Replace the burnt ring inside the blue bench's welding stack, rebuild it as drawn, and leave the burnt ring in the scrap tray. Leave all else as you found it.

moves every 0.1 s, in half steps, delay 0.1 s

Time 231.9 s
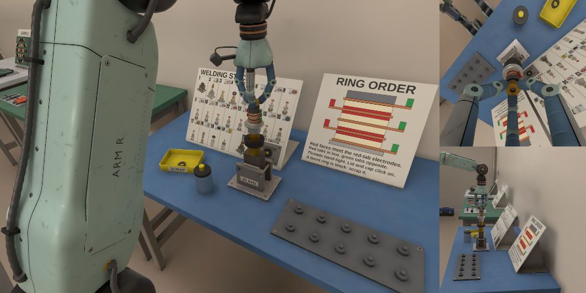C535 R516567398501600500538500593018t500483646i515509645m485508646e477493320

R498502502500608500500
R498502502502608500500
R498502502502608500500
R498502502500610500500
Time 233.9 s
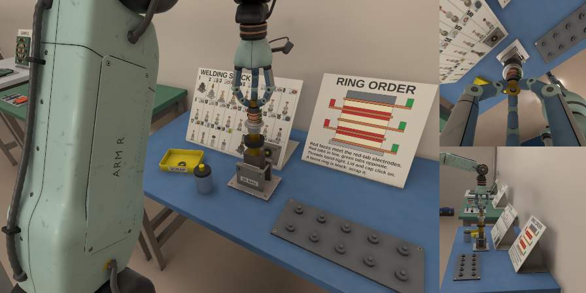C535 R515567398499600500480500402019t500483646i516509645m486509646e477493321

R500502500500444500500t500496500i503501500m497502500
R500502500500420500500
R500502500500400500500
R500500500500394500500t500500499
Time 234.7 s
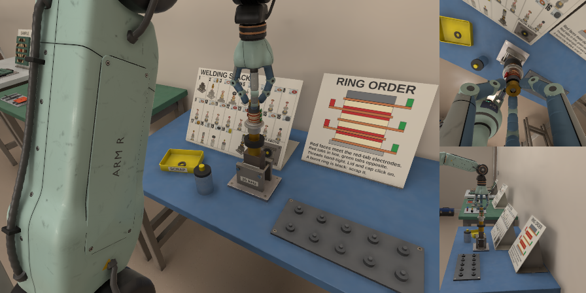C535 R515567398500600500589500454029t500478646i520511646m480511646e477493321

R500500500500394502500
R502500500500392500500
R500500500500396500500
R500500500500394500500
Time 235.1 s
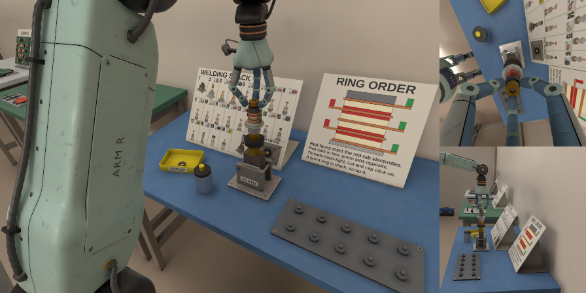C535 R516567398500600500595500532031t500477646i520511647m479512646e477493320

R500500500500392500500
R500500500500392500500
R500500500500392502500
R500498500498394500500
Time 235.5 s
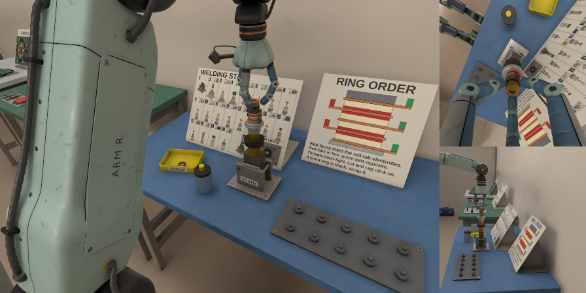C535 R515567398500600500542500591031t500477646i520512647m479512646e477493320

R502500500500394500500
R500500500500394500500
R500500500500394500500
R500498500500394500500
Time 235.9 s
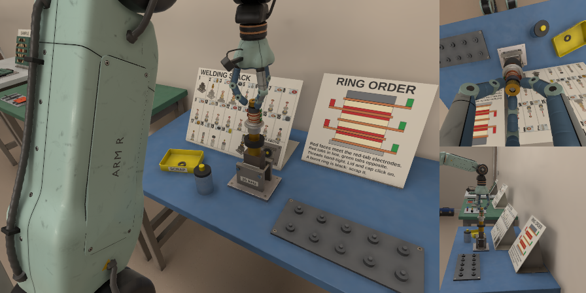C535 R516567398500600500463500593031t500477646i520512647m479512646e477493320

R500500500500392500500
R500500500500394500500
R500500500500394500500
R500500500500394500500
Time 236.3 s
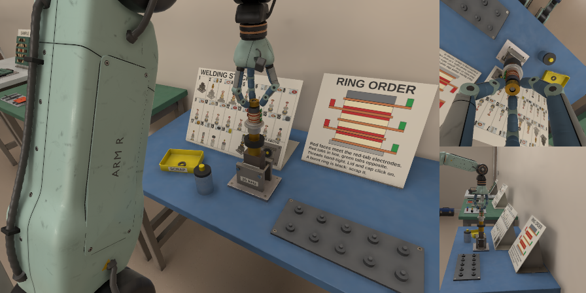C535 R515567398500600501404500527031t500477646i520512647m479512646e477493320

R500500500500394500500
R500500500500394500500
R500500498500396500500
R500498498500410500500
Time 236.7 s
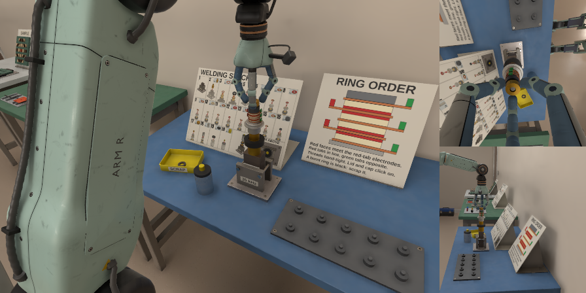C535 R515567398500600500409500459031t500477646i520512647m479512646e477493320

R500498500500428500500
R500500500500460500500
hold
hold
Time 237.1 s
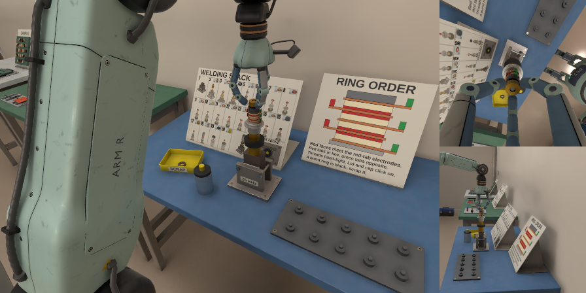C535 R515567398500600500436500424031t500477646i520512647m479512646e477493320

hold
Rt500504500i496498500m504498500
R502500500
Ri496498500m504498500
Rt500504500i496497500m504498500
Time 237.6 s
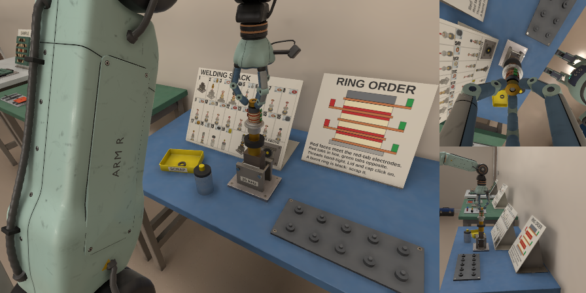C535 R516567398500600500435500424024t500480646i517510647m482510646e477493320

Rt500499500i496497500m500501500
Rt500504498i493496497m507496497
Rt500514493i481490488m519489489
Rt500519491i477487484m524486485
Rt500517491i478488485
Rm522487486
R500500502500516500500
R500500502500542500500t500516492
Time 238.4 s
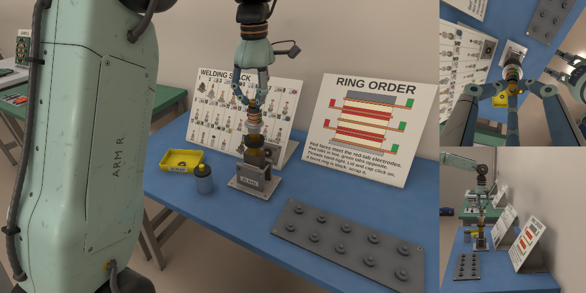C535 R516567398500600500435500424019t500482645i515508646m484509646e477493320

R500500500500570500500
R500500500500592498500t500518490i475486483m524485483
R500500500500602498500t500521488i473485480m527483480
R500500500500608500500t500523487i470483477m529482477
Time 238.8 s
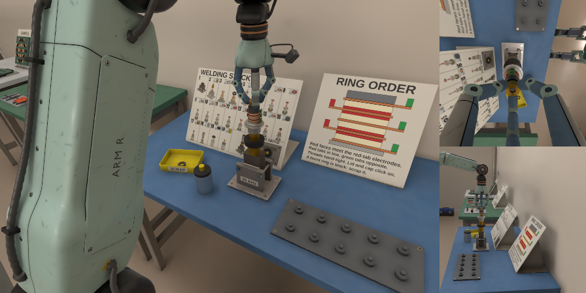C535 R516567398500600500407500463019t500483645i515508646m485509646e477493320

R500498502500608500500m529482478
R500498502500606500500
R500500500500606500500
R502498500500604500500
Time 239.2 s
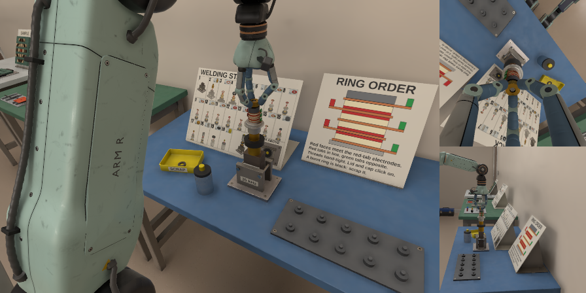C535 R516567398500600500410500543018t500483645i515508646m485509646e477493320

R502498500500606500500
R500500500500606500500
R500498500500608500500
R502498500500608500500
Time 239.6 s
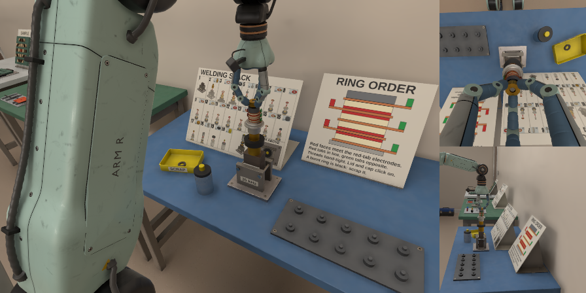C535 R515567398500600500478500597018t500483645i515508646m485509646e477493320

R502500500500608500500
R500500500500606500500
R500498500500608500500
R500498500500606500500
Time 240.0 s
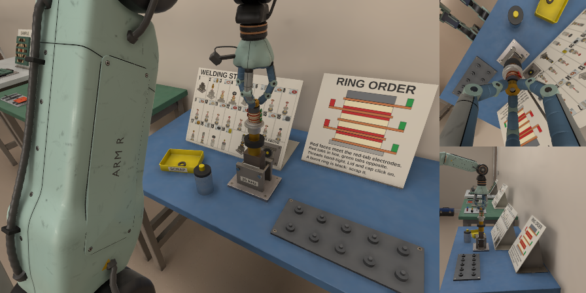C535 R516567398500600500547500588018t500483645i515508646m485509645e477493321

R500500500500606500500
R500500500500606498500
R500498500500608498500i469485477m528481478
R500498500500606500500
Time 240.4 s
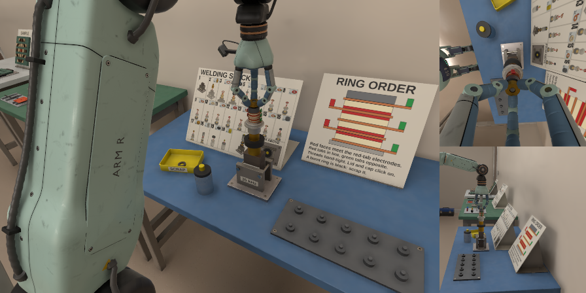C535 R516567398500600500599500516018t500483645i515508646m485509646e477493320

R500500498500604500500
R500498498500606500500
R500498500500606500500
R500498500500608500500
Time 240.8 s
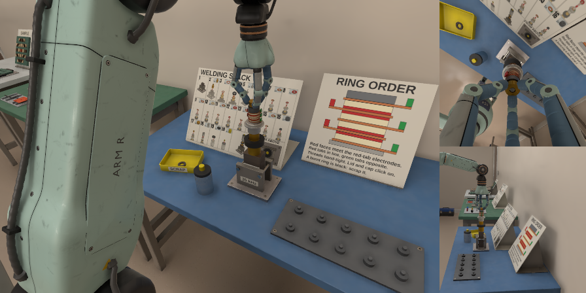C535 R516567398500600500586500449018t500483645i514509646m484508646e477493320

R500498500500606500500
R500498500500606498500
R500498500500598498500i471483477m529483478
R498498500500582500500
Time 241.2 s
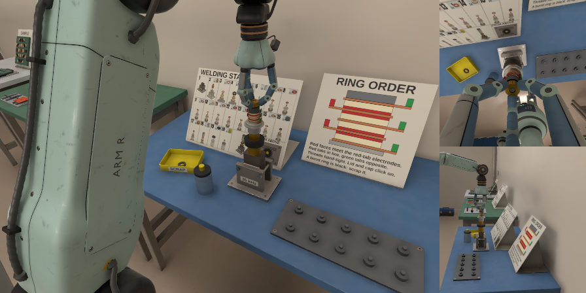C535 R516567398500600500522500402018t500483645i514509646m484508646e477493320

R500498500500556500500
R500498500500526500500
hold
hold
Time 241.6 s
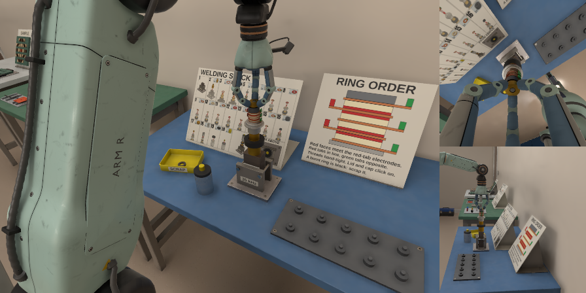C535 R516567398500600500479500402018t500483645i515508646m485509646e477493320

hold
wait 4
R500496500500498500500t500512494i484491490m516490491
R500496500500490500500t500499500i499500500m501500500
R500498500500470500500t500498500i502501500m498501500
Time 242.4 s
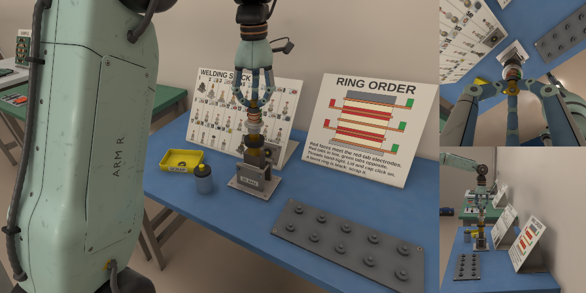C535 R516567398500600500480500402019t500482645i515509646m484509646e477493320

R500498500500446500500t500497500i503501500m497502500
R500500500500422500500
R500500500500404500500
R500500500500394500500t500499500
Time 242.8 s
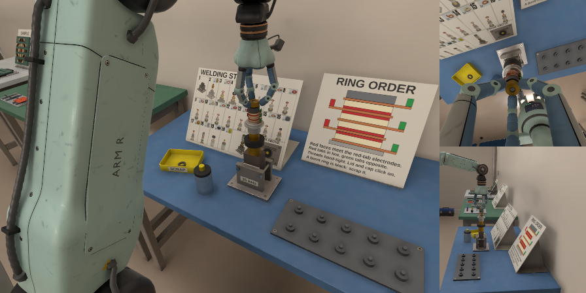C535 R516567398500600500527500404026t500479646i518510646m481511646e477493320

R498500500500392500500i502501500m499501500
R498500500500396500500t500498501i503502500
R500500500500394502500
R502500500500394502500t500498501
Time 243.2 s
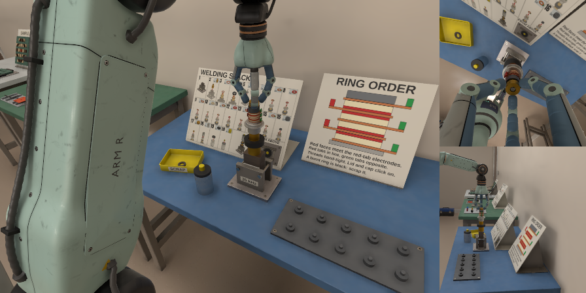C535 R515567398500600500588500453029t500478646i520511646m480511646e477493320

R502500500500392500500
R500500500500394500500
R498500500500394500500
R500500500500392500500
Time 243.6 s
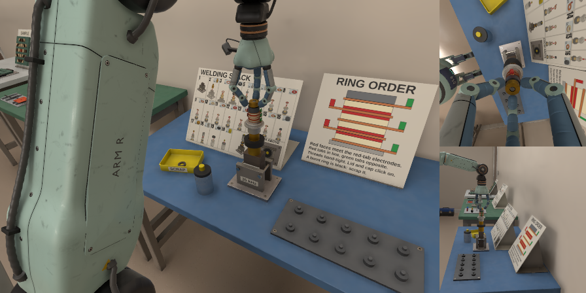C535 R516567398500600500595500533031t500476647i521512646m480512646e477493320

R500500500500396500500m499500500
R500500500500394500500
R500500500500392500500
R500500500500396500500
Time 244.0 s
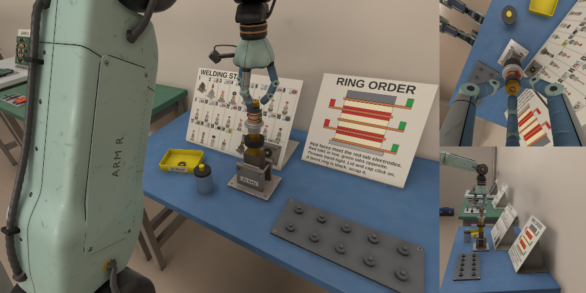C535 R516567398500600500533500595032t500476647i521512646m479511646e477493320

R500500500500394500500
R500500500500394500500
R500500500500392500500
R500500500498394500500
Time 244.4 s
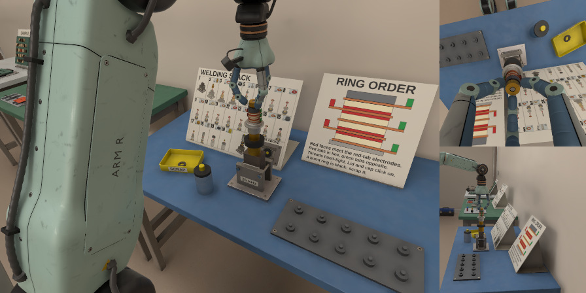C535 R516567398500600501463499593032t500476647i521512646m479512646e477493320

R500500500498394500500
R500500500500394500500
R500500500500392500500
R500500500500394500500
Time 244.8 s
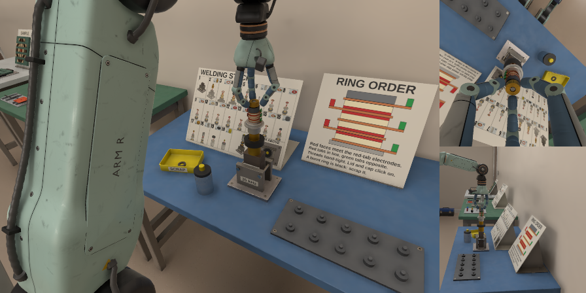C535 R516567398500600500404500528032t500476647i521512646m479512646e477493320

R500500500500392500500
R500500500500394500500
R500500500500396500500
R500500500500408502500
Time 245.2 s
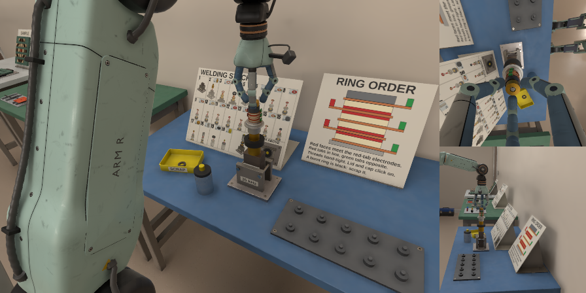C535 R516567398500600500413500450032t500476647i521512646m479512646e477493320

R500500500500428502500
R500500500500460500500
hold
hold
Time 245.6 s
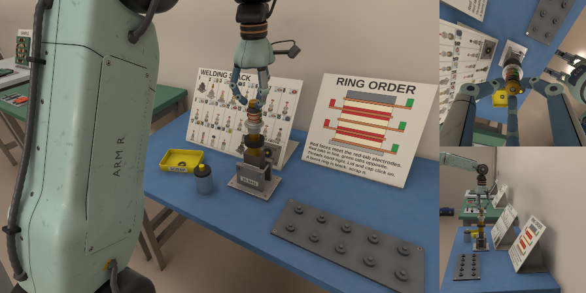C535 R516567398500600500435500424032t500476647i521512646m479512646e477493321

hold
hold
R500502500
hold
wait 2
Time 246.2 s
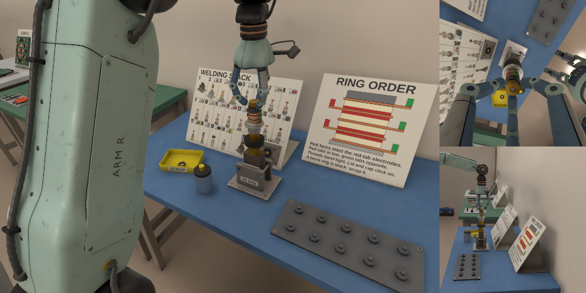C535 R516567398500600500435500424032t500476647i521512646m479512646e477493321

Rt500505500i497498500m504498500
hold
Rt500505500i496498500m504498500
Rt500505500i496498500m504498500
Rt500501500m504498500
Rt500502499i499500500m501500500
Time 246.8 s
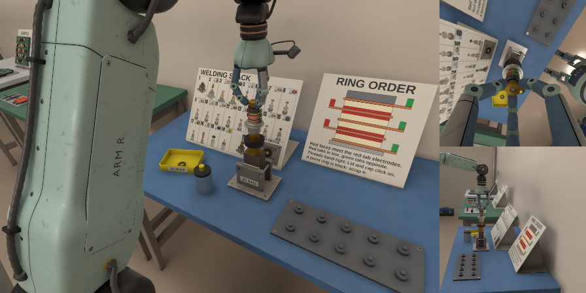C535 R516567398500600500435500424023t500481647i517510647m483510647e477493321

Rt500511494i488493493m513493493
Rt500521489i477486485m524486484
Rt500527484i469482477m531482476
Ri470483478
Rt500525485
Rm529483478
R500500498500516500500
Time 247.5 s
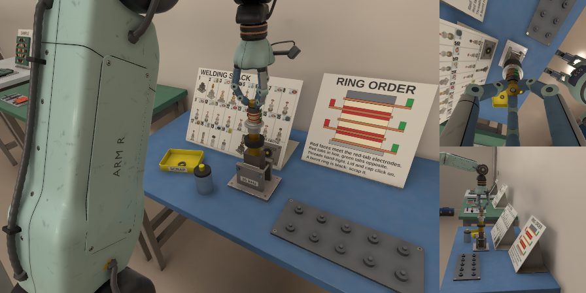C535 R516567398500600500435500424018t500483646i515509645m485509646e477493321

R500500498500542500500
R500500500500570500500
R500500500500594500500
R500500500500604500500
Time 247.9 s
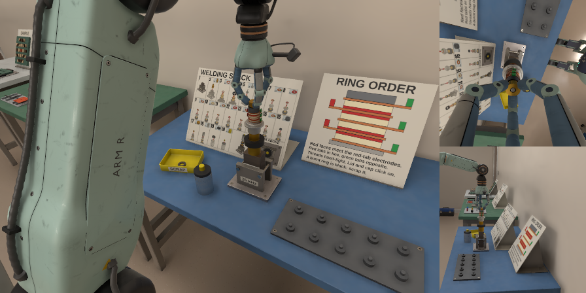C535 R516567398500600500415500447018t500483646i515509645m485509646e477493321

R500500500500606500500
R500500500500606500500
R500500500500606500500
R500500500498608500500
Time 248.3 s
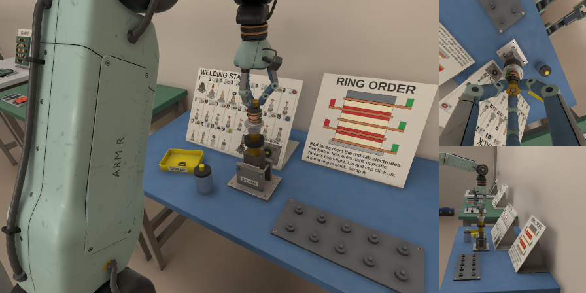C535 R516567398500600500403500523018t500484646i515509645m485509646e477493320

R500500500498606500500
R500500500500606498500
R500500500500606498500
R500500500500608500500
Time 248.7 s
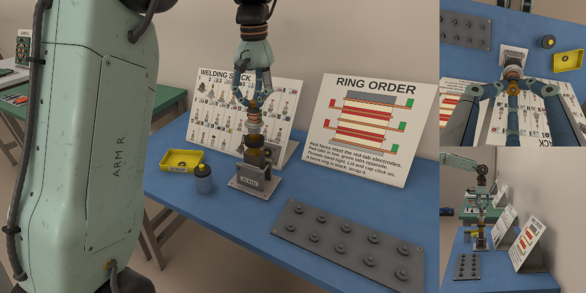C535 R516567398500600500449500586018t500484646i515509645m485509646e477493320

R500500502500606500500
R500500500500608500500
R500500500500606500500
R500500500500606500500m529481478
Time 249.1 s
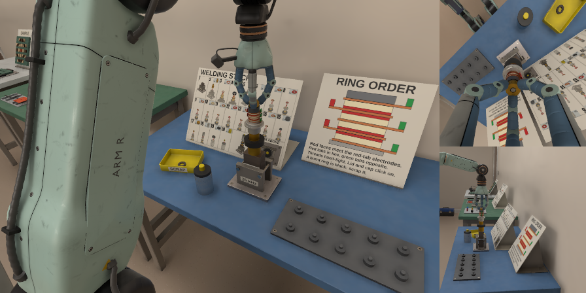C535 R516567398500600500529500596018t500483646i515509645m485509646e477493321

R500500500500606500500
R502500500500606500500
R502500500500608498500
R500500500500606498500
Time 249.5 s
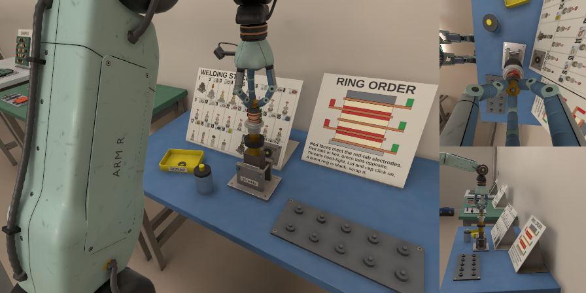C535 R516567398499600500589501546018t500483646i515509645m485508646e477493321

R500500500500606500500
R502500500500608500500
R502500500500606500500
R500500500500608498500
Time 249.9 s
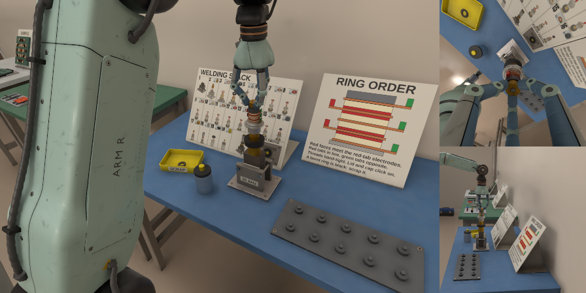C535 R516567398499600500595500467018t500483646i515509645m485508646e477493321

R500500500500606498500
R500500500500608500500
R502500498500608500500
R502500498500598500500
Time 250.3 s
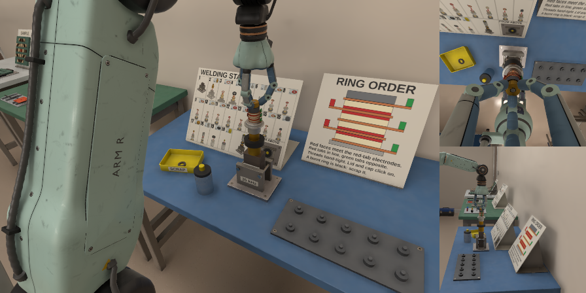C535 R516568398500600500531500405018t500483646i515509645m485508646e477493320

R500500500500580500500
R500498500500558500500
hold
R500500500500506500500
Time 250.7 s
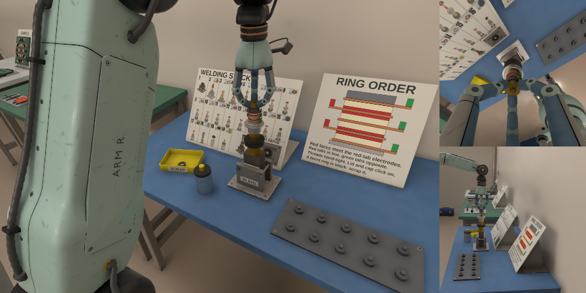C535 R516568398499600500479500402018t500483646i515509645m484508646e477493320

hold
hold
R500500498500496500500t500519490i478486485m524486484
R500498498500490500500t500507497i492495496m509495496
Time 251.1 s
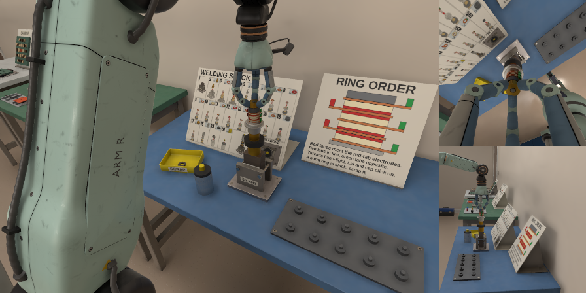C535 R516568398499600500478500402018t500483646i515509645m484508646e477493320

R500498500500470500500t500499500i501500500m499501500
R500500500500446500500t500497500i503502500m498502500
R500500500500420500500t500497500i503502500m497502500
R500500500500400500500
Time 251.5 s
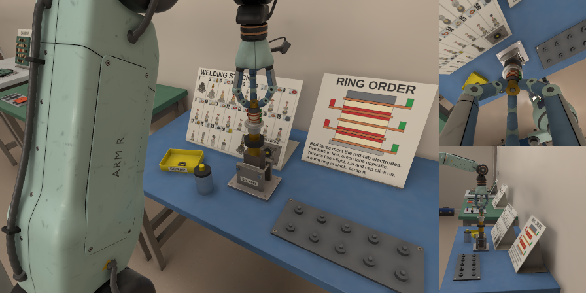C535 R516567398500600500501500400023t500481646i516510646m482509646e477493320

R500500500500392500500
R500500500500392500500t500498500i501500500m499501500
R500500500500392500500i502500501
R500500500500392500500t500498500m499501500
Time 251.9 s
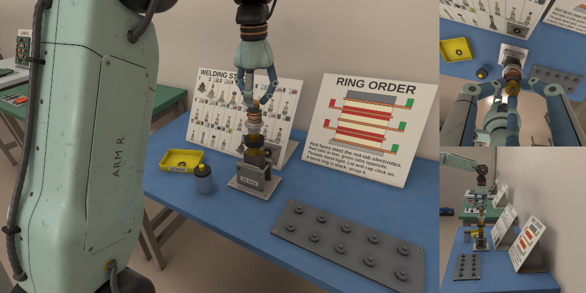C535 R516567398500600500572500430028t500479646i518512646m480510646e477493321

R500500500500392500500
R500500500500392500500t500499500
R500500500500392502500m500501500
R500500500500390502500
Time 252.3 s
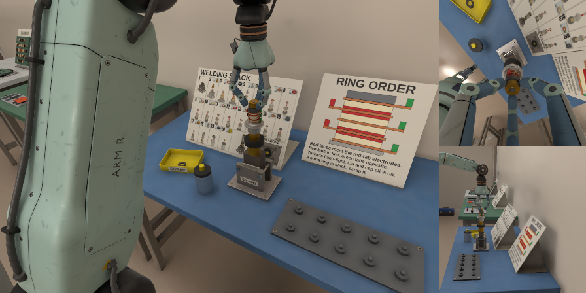C535 R516567398500600500600500504031t500477646i520511647m479511646e477493320

R500500500500392500500
R500500500500392500500
R500500500500390500500
R500500500500392500500
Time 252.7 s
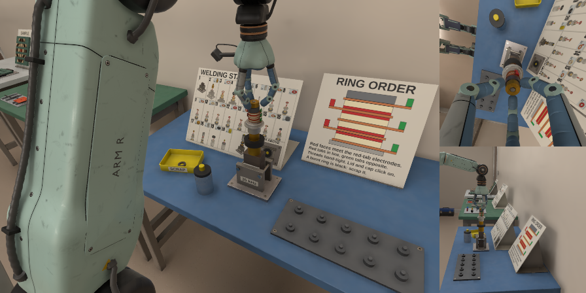C535 R516567398500600500565500576031t500476646i520511647m480512646e477493320

R500500500500394500500
R500500500500392500500
R500500500500392500500
R500500500500396500500
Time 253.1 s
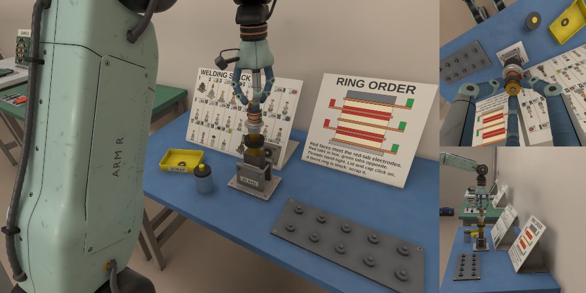C535 R516567398500600500488500599031t500476646i520511647m480512646e477493320

R500500500500410500500
R500500500500426500500
R500500500498458500500
hold
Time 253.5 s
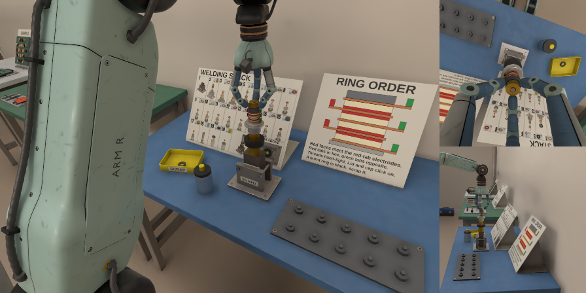C535 R516567398500600500425500566031t500476646i520511647m480512646e477493321

hold
Rt500505500i496498500m504498500
hold
Ri495497500m504498500
